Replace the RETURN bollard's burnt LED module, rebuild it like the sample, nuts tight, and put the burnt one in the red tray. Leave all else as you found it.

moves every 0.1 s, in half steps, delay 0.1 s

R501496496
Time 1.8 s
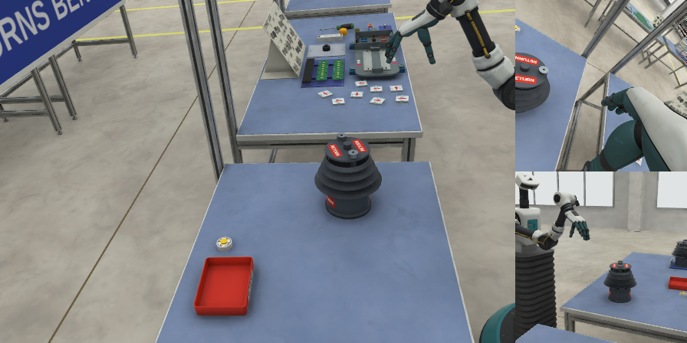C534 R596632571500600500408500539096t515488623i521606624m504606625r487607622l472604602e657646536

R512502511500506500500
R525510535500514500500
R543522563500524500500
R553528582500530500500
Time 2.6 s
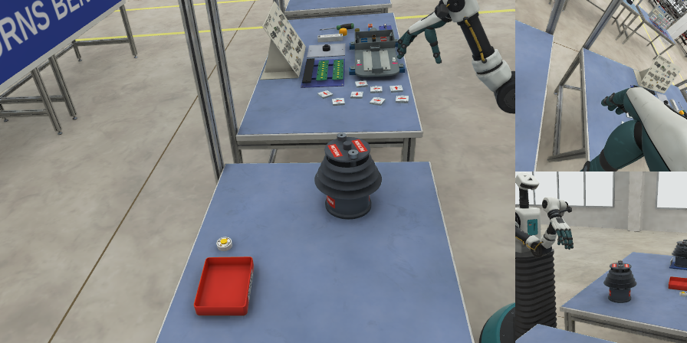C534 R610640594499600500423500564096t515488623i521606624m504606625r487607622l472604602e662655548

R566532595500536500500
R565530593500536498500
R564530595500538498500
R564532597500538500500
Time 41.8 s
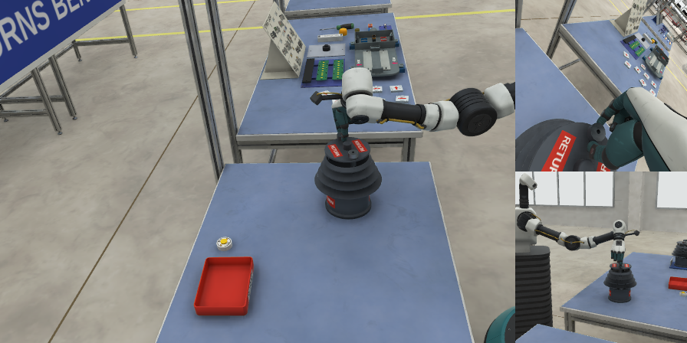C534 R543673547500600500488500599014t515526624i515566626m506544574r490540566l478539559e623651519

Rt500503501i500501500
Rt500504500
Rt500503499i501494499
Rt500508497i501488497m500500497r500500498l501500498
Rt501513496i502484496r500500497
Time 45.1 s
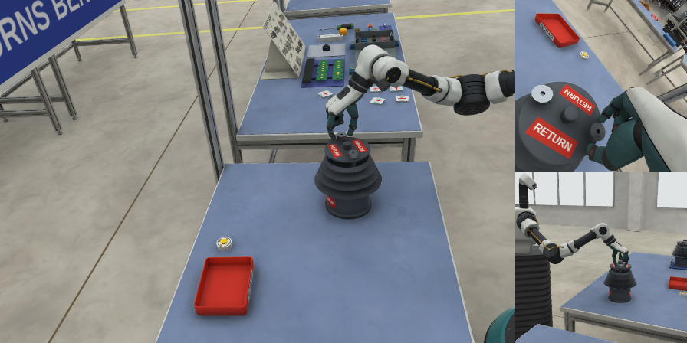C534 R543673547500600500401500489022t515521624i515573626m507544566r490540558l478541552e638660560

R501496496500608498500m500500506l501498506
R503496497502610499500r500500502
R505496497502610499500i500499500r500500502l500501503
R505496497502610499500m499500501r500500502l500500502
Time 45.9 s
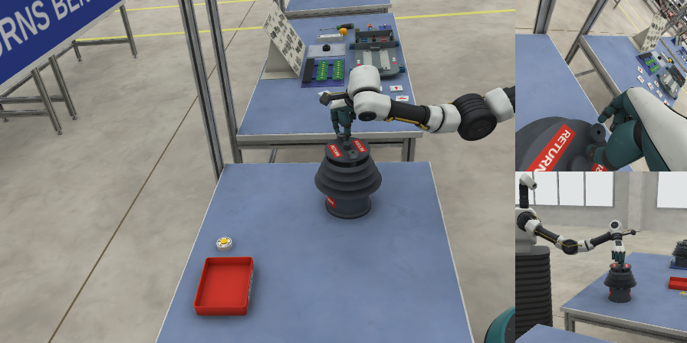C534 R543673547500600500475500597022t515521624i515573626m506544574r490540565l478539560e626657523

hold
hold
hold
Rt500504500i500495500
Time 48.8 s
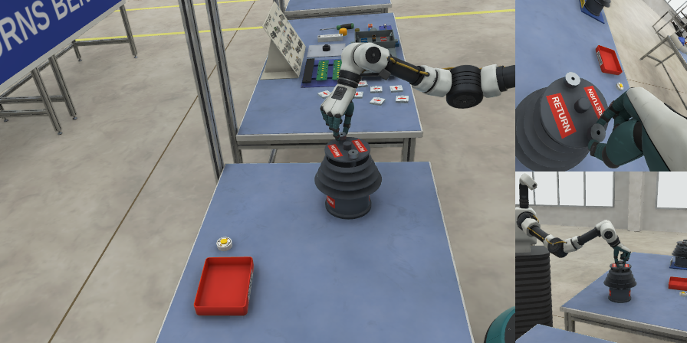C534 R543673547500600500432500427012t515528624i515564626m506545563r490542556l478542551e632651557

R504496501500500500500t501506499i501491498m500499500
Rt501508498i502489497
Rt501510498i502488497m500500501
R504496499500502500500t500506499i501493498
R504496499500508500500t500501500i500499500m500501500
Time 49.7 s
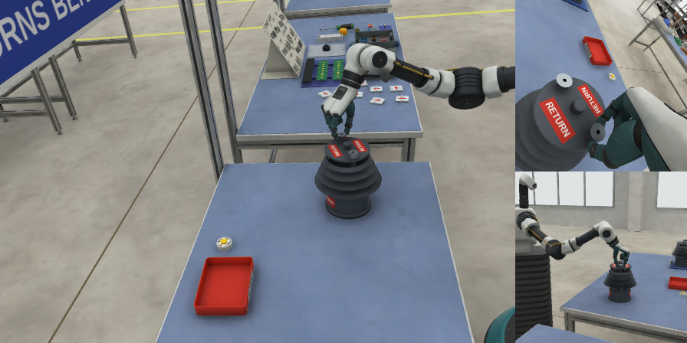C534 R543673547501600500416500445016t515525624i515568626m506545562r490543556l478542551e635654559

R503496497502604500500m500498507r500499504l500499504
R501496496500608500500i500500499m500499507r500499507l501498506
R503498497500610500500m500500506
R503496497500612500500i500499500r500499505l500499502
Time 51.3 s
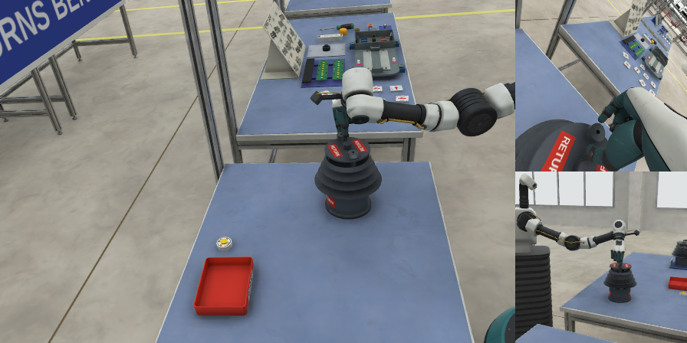C534 R543673547500600500488500599022t515521624i515573625m506544574r490540566l479539560e623651519

Ri500497500
Rt500504500i500496500
Rt500504500
Rt500504500i500497500
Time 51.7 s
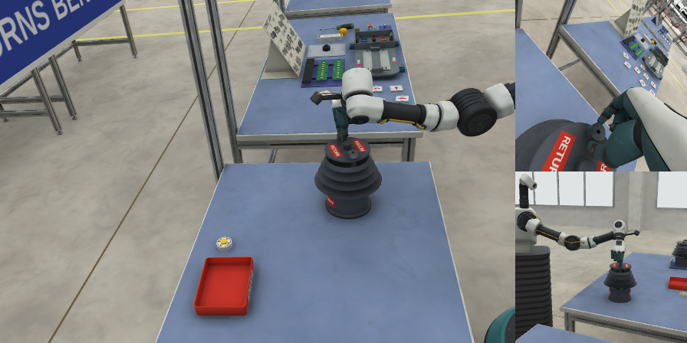C534 R543673547500600500488500599015t515526624i515569625m506544574r490540566l479539560e623651519

Rt500499500i500496500
Rt500503499i500498499l500500499
Rt500508498i501493498m500500498r500500498l500501498
Rt501513497i502490497m500500497r500500497l501500497
R502496499500492500500i501490498m500500497r500500497l501500497
R502496500500464500500m500500497r500500497l501500497
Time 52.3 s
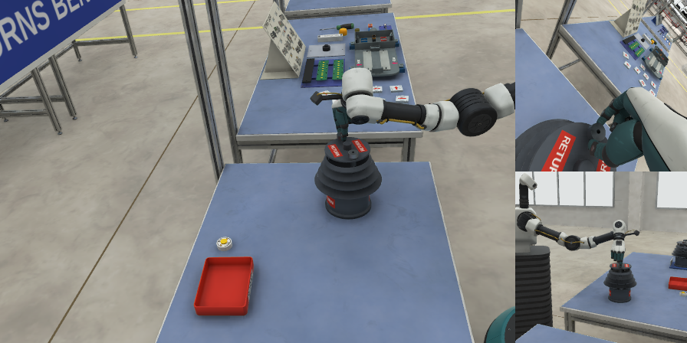C534 R543673547500600500486500599011t515529624i516567625m507544571r490540564l479539557e623651519

R502496500500432502500m500500497r500500497
R504496501500410502500m500500497r500500497l500500498
R504496501500398500500t501513497i502489497m500500497r500500497l500500498
R502496500500392500500t501513496i502488497m500500497l500500498
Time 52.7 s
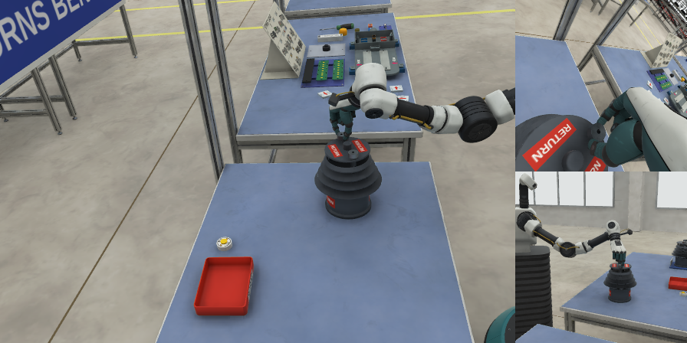C534 R543673547500600500445500583011t516529624i515566625m507544568r490540561l479539555e628661527

R502496500500386500500m500500497r500501497l500501498
R502496500498386500500m500500497l500501498
R502496500498386500500
R502496499498390500500m500501498r500501499l500501499
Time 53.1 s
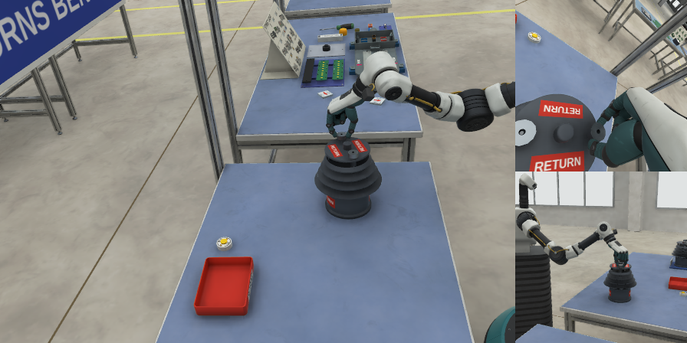C534 R543673547501600501403500523011t516529624i515566625m507544565r490540558l479540552e635665547

R502496499498390501500
R502496499498394501500
R502496499498400500500r499501499l500501499
R502496499498414500500
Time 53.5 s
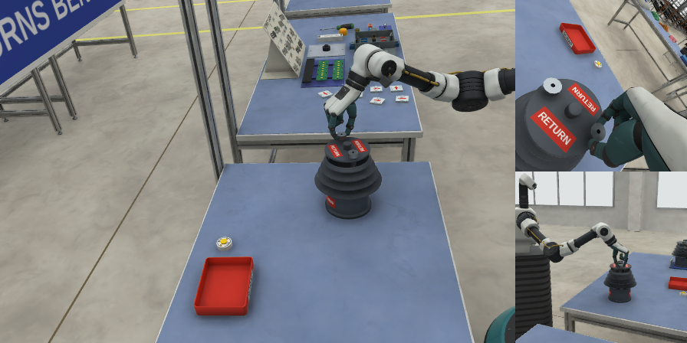C534 R543673547500600501412500452011t516529624i515566625m507545563r490541557l478541551e637657561

R503496497498444500500
Rt500511497i501490497r500501499
Rt500509498i501492498
R504496499t500511497i502491497
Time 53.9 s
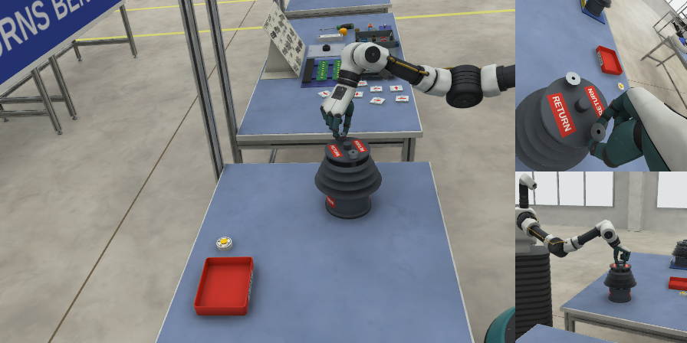C534 R543673547500600500432500427012t515528624i515566625m507545563r490542556l478542551e632651557

Rt500506499i501495499r500501500
R504496499500504500500t500503499i500498499
R504496499500510500500t501500500i499500500r500499500
R504496499500532500500t501498500i500502500r500499500
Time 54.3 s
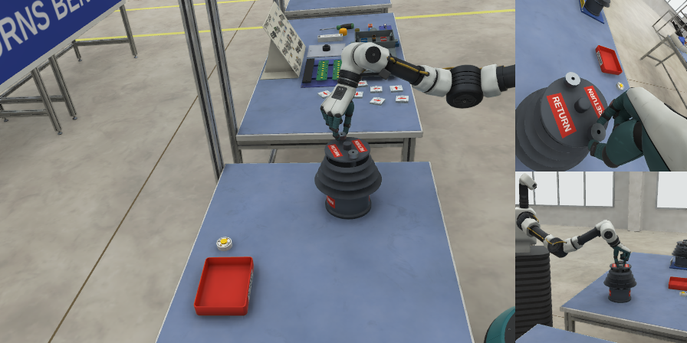C534 R543673547500600500431500428013t515528624i515566625m507545563r490543556l478542551e632651557

R504496501500564500500t501496500i500504500
R504496499502588500500t500496500i500505500
R504496499501600502500t500496500i500503500m500499503r500499502l500499501
R503496497500606502500t500497500i500502500m500499506r500499506l501498505
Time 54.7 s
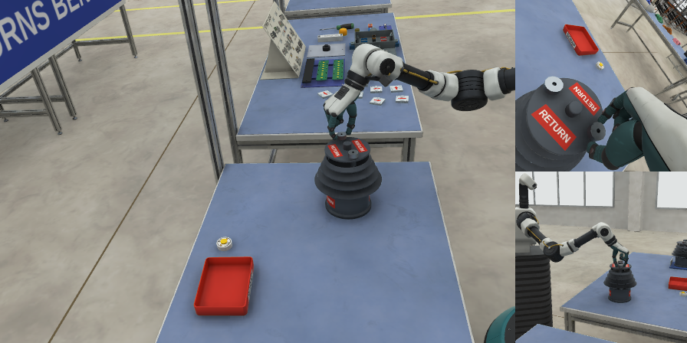C534 R543673547501600500407501464019t515524624i515571625m507545563r490542556l478542551e637656561

R502496499500608500500r500500505l500499504
R501496496500610500500m500500506r500499503l501498504
R503496497500610500500m499500505r500500502l500499504
R503498497500610498500m499500504r500500502l501499504
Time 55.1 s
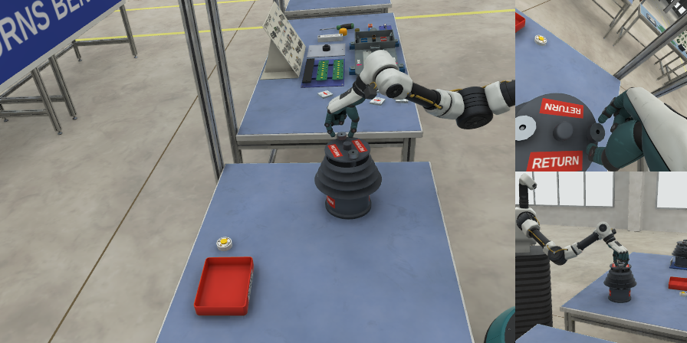C534 R543673547499600499410500544021t515522624i515572625m507544571r490541562l478539556e634666544

R504496499500610498500r500500502
R505496497502608499500m500500502r500500502
R505496497502602499500r500500502l500500501
R505496497502592499500r500500502
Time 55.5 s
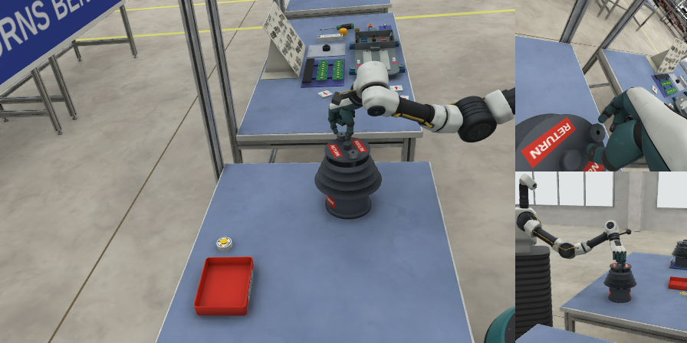C534 R543673547499600499461500592021t515522624i515573625m506543574r490541564l479539559e627659525

R504496499500560498500
R504496499500528498500r500499501
hold
hold
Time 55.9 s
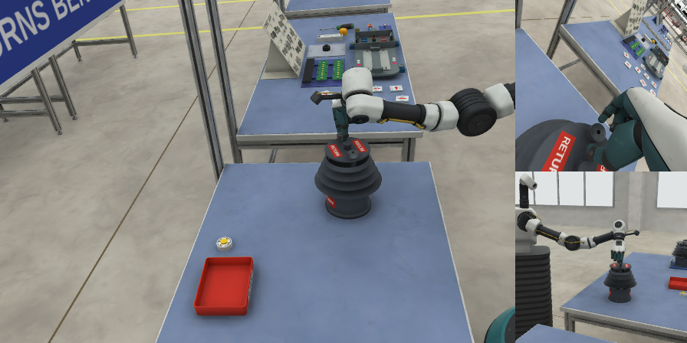C534 R543673547500600500488500599021t515522624i515573625m506543574r490540566l478539559e623651520

hold
Rt500504500i500497500
hold
hold
Rt500503500i500497500
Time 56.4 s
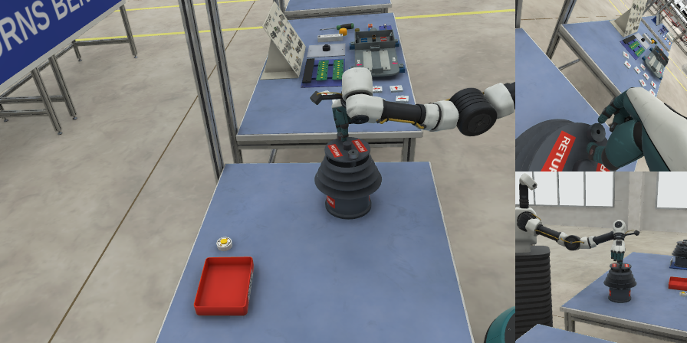C534 R543673547500600500488500599018t516524624i515571625m506543574r490540566l478539559e623651519

Rt500503500
Ri500497500
Rt500499500i500497500
Ri500497500
Ri500497500
Rt500505499m500500499
Rt500511498i501492498m500500497r500500498l500501498
Rr500500497l501500497
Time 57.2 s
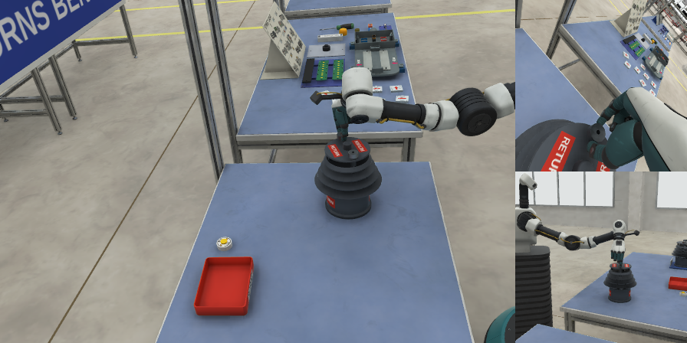C534 R543673547500600500488500599014t516526624i515567625m506544574r490540566l478539559e623651519

R504496499500484502500t500509498m500500497l501501497
R502496499500454502500t500509498i501491498m500500497r500500497l501501497
R502496500500424500500m500500497r500500497
R502496500500406500500m500500497l500500498
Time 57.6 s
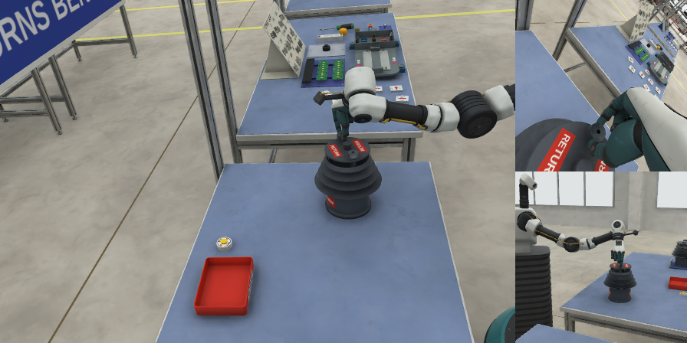C534 R543673547500600500476500597012t515528624i515566625m506544570r490540563l479540556e625655522

R504496501500396500500m500500497r500500497l500500498
R502496500500390502500t501511497i502490497m500500497l500500498
R502496499500388500500t501513497i502488497m500500497r500501497l500501498
R502496499498388500500t501514496i502488496m500500497l500501498
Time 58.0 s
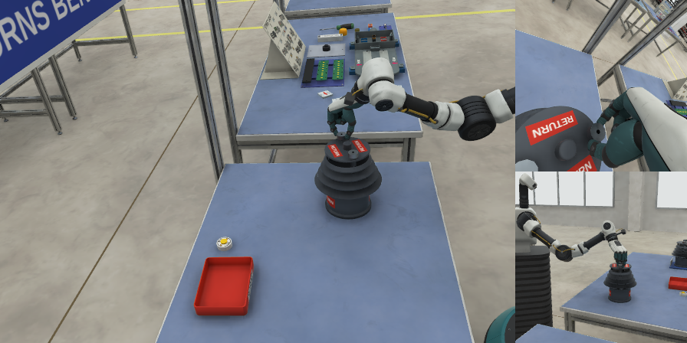C534 R543673547500600500420500560012t516528624i515566625m506544566r490540559l479540553e632665538

R502496499498388500500m500501498
R502496499498390501500m500501498r499501499l500501499
R502496499498392501500
R502496499498398500500
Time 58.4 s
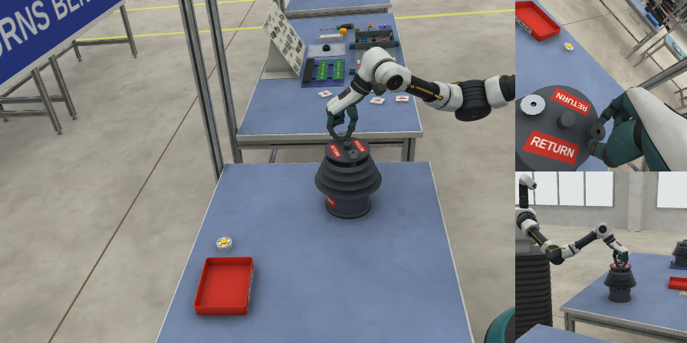C534 R543673547500600501401501489012t516529624i516566625m506545563r490541557l478542552e638661558

R502494499498402500500t501512497i502487497r500501499
R503494497498422500500
R503494497498454501500
Rt501510497i501489497r500501499
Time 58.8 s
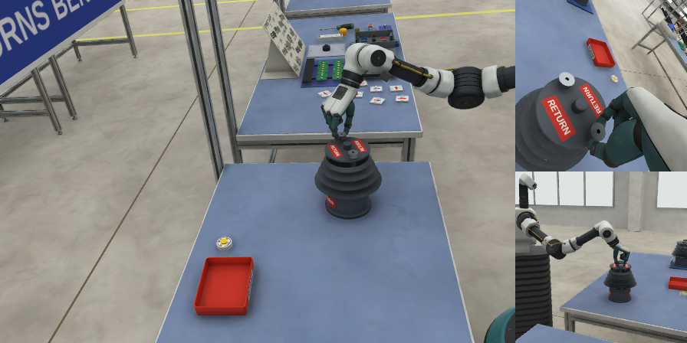C534 R543673547500600500427501432012t516528624i516566625m506545563r490542556l478542551e633652558

Rt501513497i501489497
R504496499i501488496
Rt501511497i501490497
R504496499500506500500t501504499i501496499
R504496499500514500500t500499500i500501500
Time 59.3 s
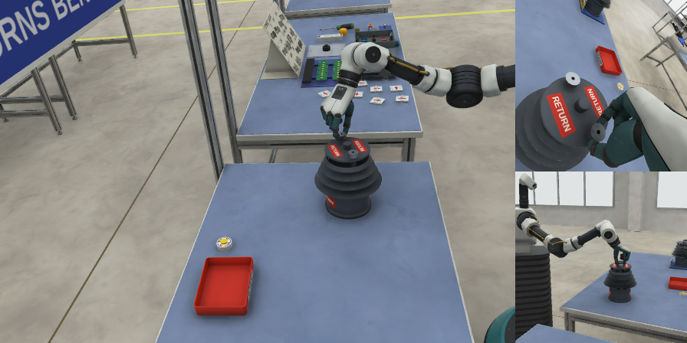C534 R543673547500600500432500427012t515528624i515565625m506545563r490543556l478542551e632651557

R504496499500542500500t500497500i500503500
R504496499500570500500t500495500i500505500
R504496499502594500500
R504496499502604500500t500496500m500499504r500498504l501498502
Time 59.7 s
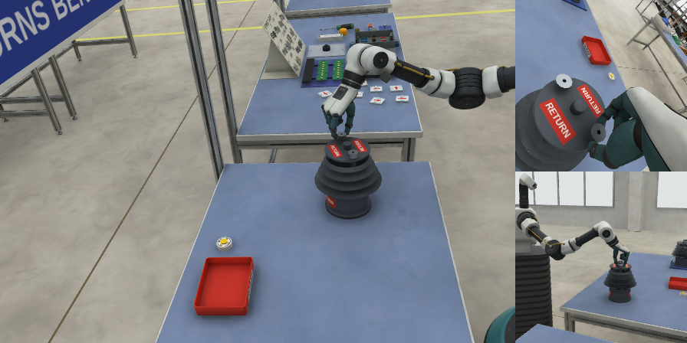C534 R543673547500600500412500453018t515524624i515569625m506545563r490543556l478542551e637657561

R503496497500608500500i500502500m500498507r500499503l500499503
R501496496500608500500m500498508r500498507l501498505
R500498498500610500500m500500506l500499504
R502498499500610500500m500501505r500500503
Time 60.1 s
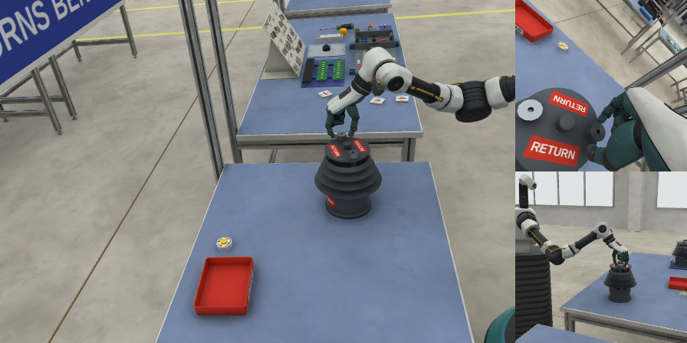C534 R543673547500600500401500514021t515521624i516572625m506543569r490541560l478541554e637664553

R505496497502610499500r500500502l500500502
R505496497502612499500r500500502
R505496497502606499500l500500502
R505496497502598499500r500500502
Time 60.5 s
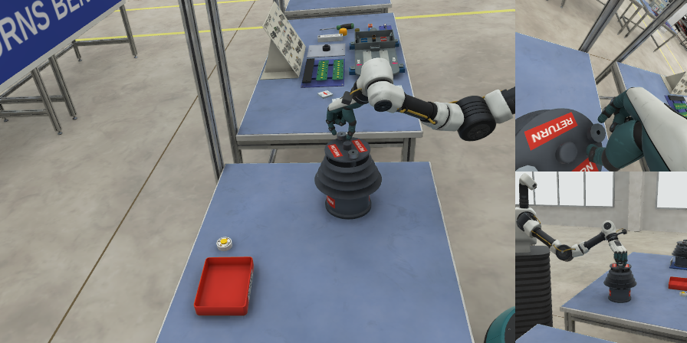C534 R543673547500600499436500577022t515521624i516572625m506544574r490540564l478540558e630663532

R505494497500582498500
R505494497500550498500
Rl501499501
R504498499502502500500
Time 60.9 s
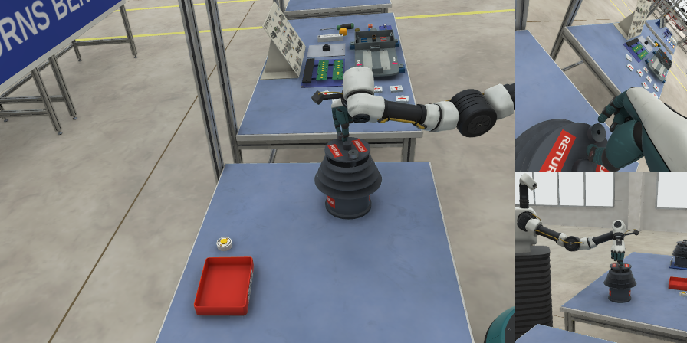C534 R543673547500600500487500599022t515521624i516572625m506544574r490540566l478540559e623651519

hold
Rt500502500
Rt500505500i499497500
hold
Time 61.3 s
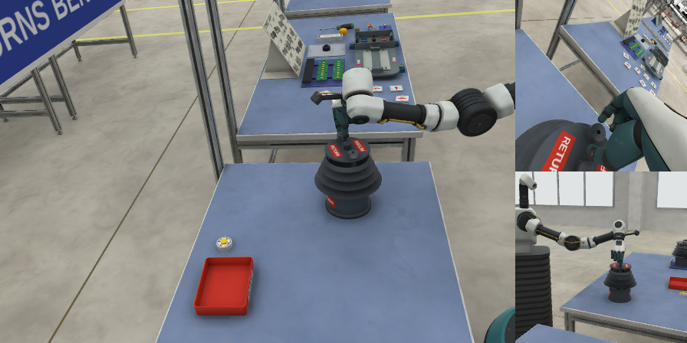C534 R543673547500600500487500599022t515521624i516572625m506544574r490540566l479539560e623651519

Rt500504500
Rt500504500i500496500
hold
Rt500504500i500496500
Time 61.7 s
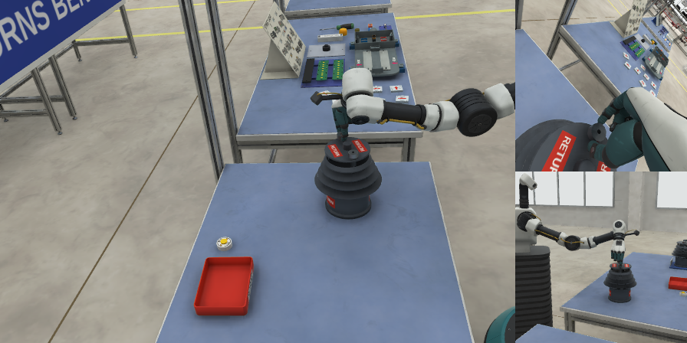C534 R543673547500600500487500599015t515526624i515569625m506544574r490540566l479539560e623651519

Rt500499500i500501500
Rt501505499i501495499m500500499l500500499
Rt501510497i502490497m500500497r500500497l500500497
Rt501514496i502486496l501500497
R504496501500476500500m500500497r500500497
R504494501500444500500i501488497m500500497r500500497l501501497
R504494501500418500500m500500497
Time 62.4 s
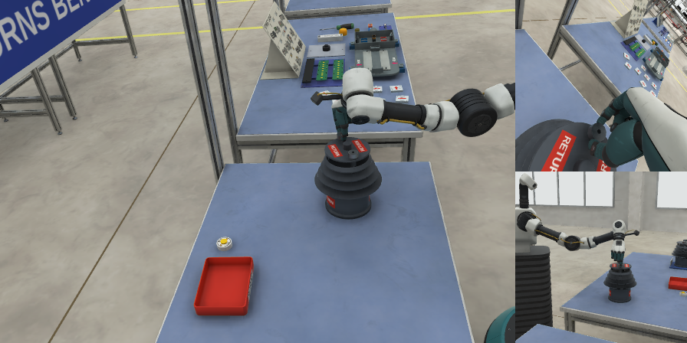C534 R543673547500600500483500599011t515529624i516566625m506544571r490540563l479539557e624652520

R504494501500402500500m500500497r500500497
R502496500498392500500m500500497r500500497l500500498
R502494500498388501500
R502494500498388501500t499513496m500500497r500501497l500500498
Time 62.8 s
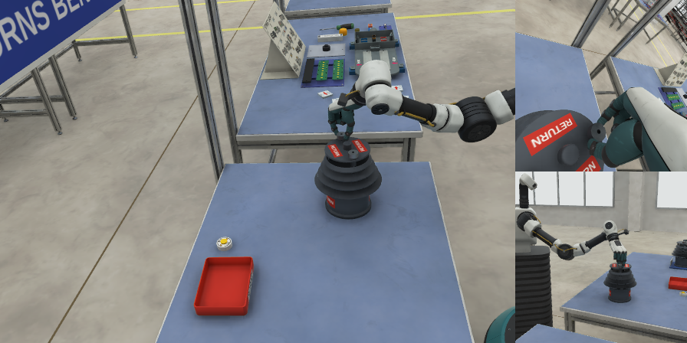C534 R543673547501600500429500570011t516528624i515566625m507544567r490540560l479540554e631664534

R502494500500388502500
R502496499500388500500
R502494499498390500500m500501498r499501499l500501499
R502494500498392500500
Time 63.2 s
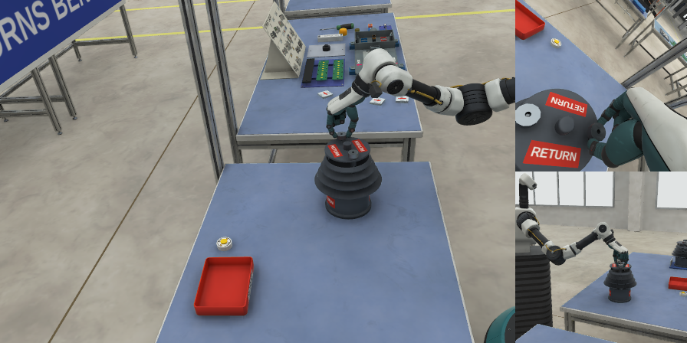C534 R543673547500600501400500503011t517529624i515566625m507544564r491541557l479540552e637663555

R502494500498398501500
R502494500498406501500t497512497i502488497r500501499l500501499
R502494499498430501500
R503494497498464500500
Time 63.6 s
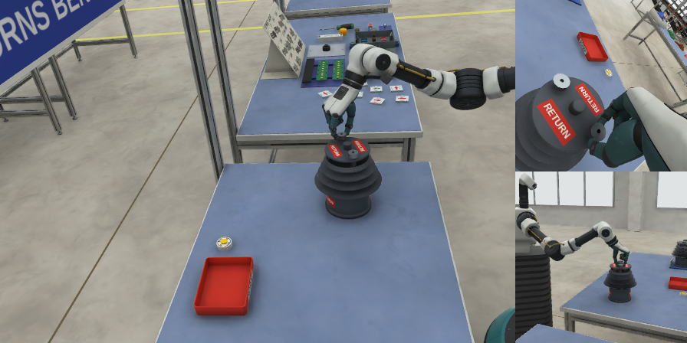C534 R543673547500600501421501438011t517529624i515566625m507545563r490542556l478541551e634654559

hold
R504496499
hold
R504496499500502500500t499508498i501492498
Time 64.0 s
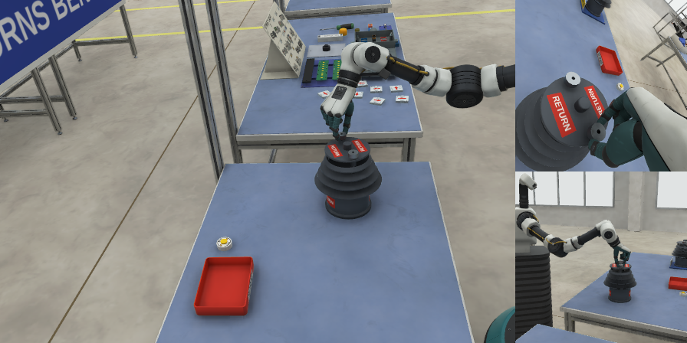C534 R543673547500600500432500427011t515529624i515566625m507545563r490542556l478542551e632651557

R504496499500508500500t500502500i500498500
R504496499500522500500t500498500i500501500
R504496501500552500500t500496500i500503500
R504496501500578500500t500495500i500505500
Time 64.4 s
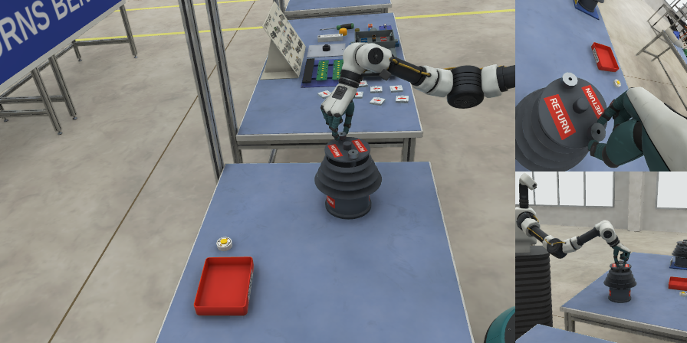C534 R543673547500600500421500438015t515526624i515568625m507545563r490542556l478542551e635654559

R504496499500596500500
R503496497500604500500t500497500i500502500m500499503r500499502l500499502
R503498495500608500500t500498500i500501500m500499506r500499503l500499503
R503496497502608500500r500498507l501498506
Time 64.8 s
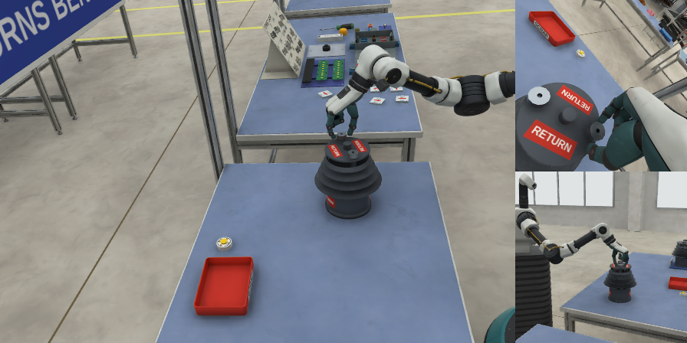C534 R543673547500600500400500492020t515523624i515572625m507544564r490542557l478541552e638660559

R503496497502610500500m500500506r500499506l500500504
R502496499500610500500t500499500i500501500m500500506l500500502
R503498497500610498500r500500502l500500502
R505496497500610498500r500500502
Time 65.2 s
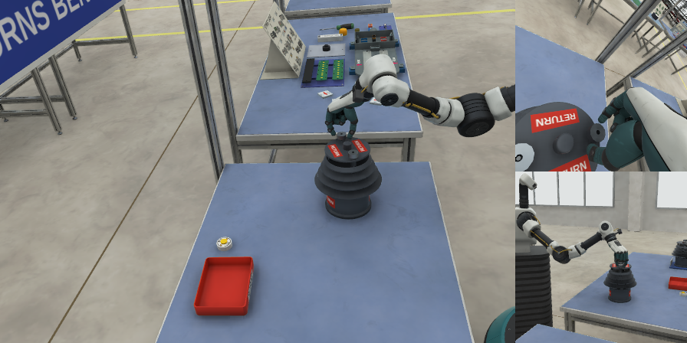C534 R543673548499600499421500561021t515521624i515573625m507543572r490540563l478540556e633666541

R505496495502604499500r500500502
R505496497502598499500r500500502l501500501
R505496497502574499500l501500501
R505494497502540499500
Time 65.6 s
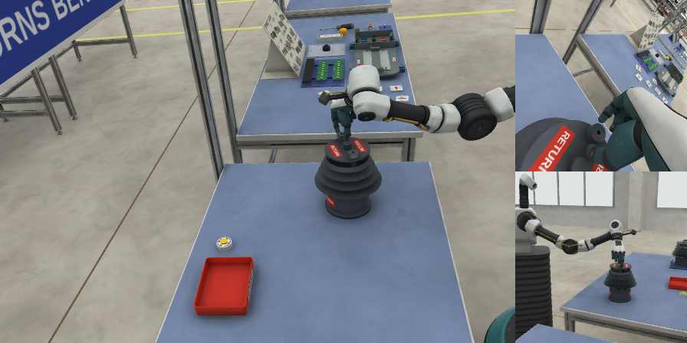C534 R543673547500600500482500598022t514521624i515573625m507544573r490540566l479540558e624653521

Rl500499501
hold
hold
Rt500505500i500495500
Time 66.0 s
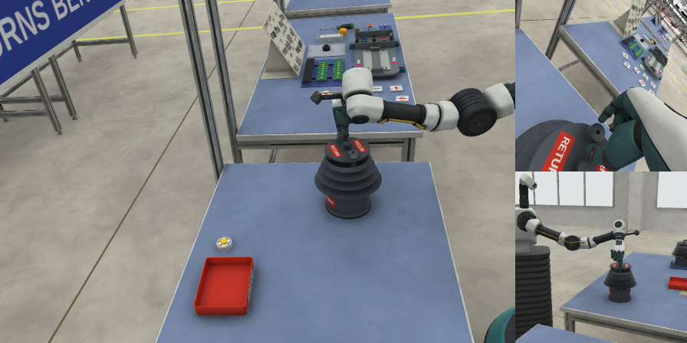C534 R543673547500600501488499599022t514521624i515573625m507544573r490540566l479539559e623651519

hold
hold
Rt500504500i500495500
Rm499500501
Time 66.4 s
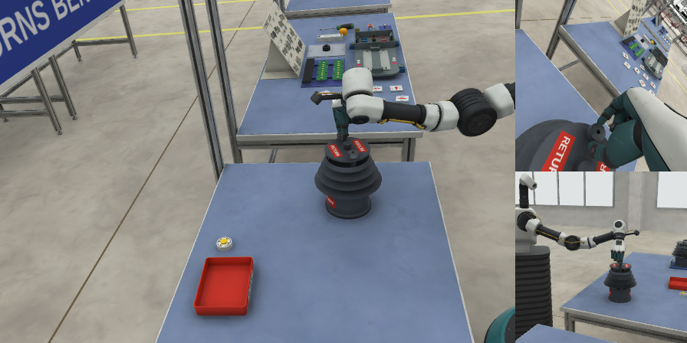C534 R543673547500600501488499599015t515526624i515569625m507544573r490540566l479539559e623651519

Rt500504500i500495500
Rt500499500i500499500
Rt501505499i501494499m500500499r500500499
Rt501510497i502489497m500500497r500500497l501501498
Rt501514496i502485495
R504496499500494500500m500500497r500500497l501501497
R502496500498466501500t502514497i502486496m500500497r500500497
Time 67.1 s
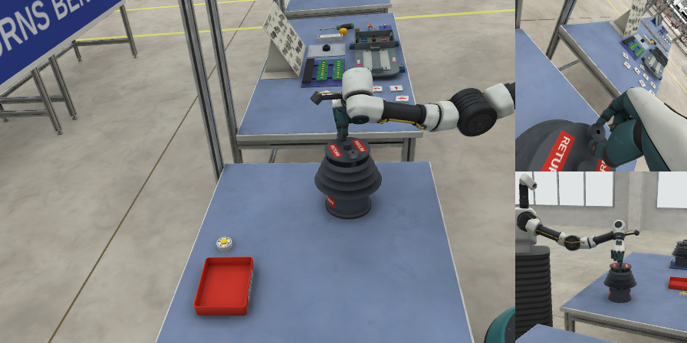C534 R543673547500600501487500599010t515529624i515565625m506543571r490540563l479540558e623651519

R502496500498436501500m500500497r500500497l500500498
R504494501500412502500m500500497r500500497l500500498
R502494500500398500500t501514496m500500497r500500497l500500498
R502494500500390500500
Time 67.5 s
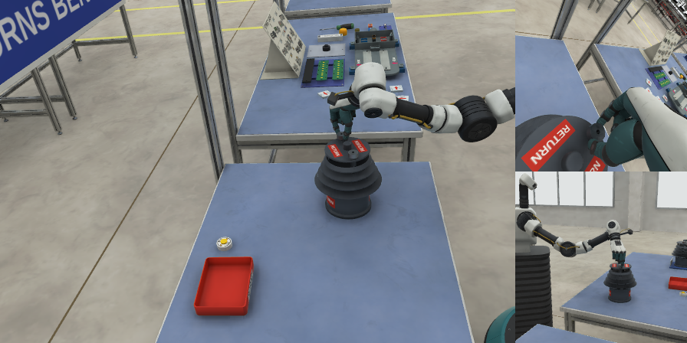C534 R543673547500600500446500584010t516529624i515565625m506544568r490540560l479540555e627660527

R502494499500388500500m500500497r500501497l500501498
R502494499500388502500
R502494499500388500500
R502492499498388500500m500501498r499501499l500501498
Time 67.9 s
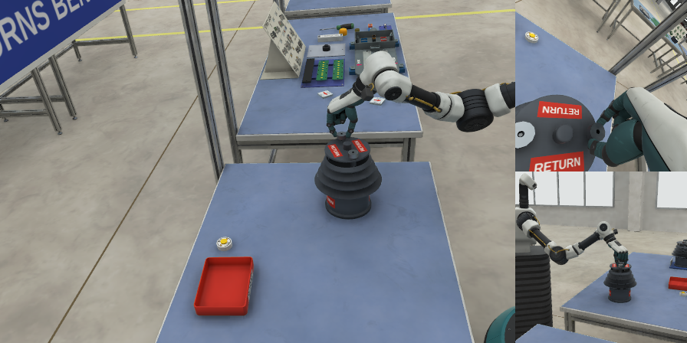C534 R543673547500600501401500515010t516529624i516565625m506544565r490541557l479541552e637664552

R502492499498390500500
R502492499496396501500
R504492499496400501500r500502499
R504492501498410501500
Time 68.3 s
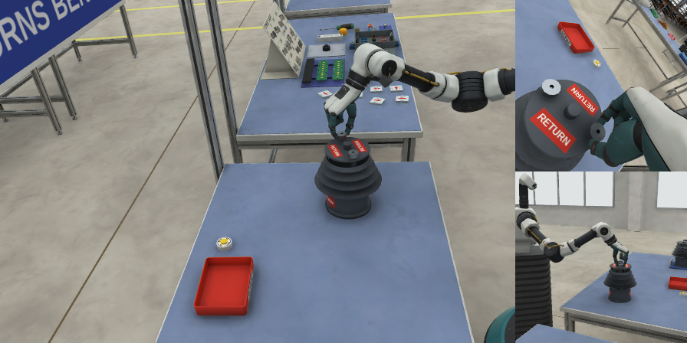C534 R543673547500600501411501454010t515529624i515565625m506545563r490542556l478542551e637657560

R504494499500442500500
R505494497500476500500
R504496499
hold
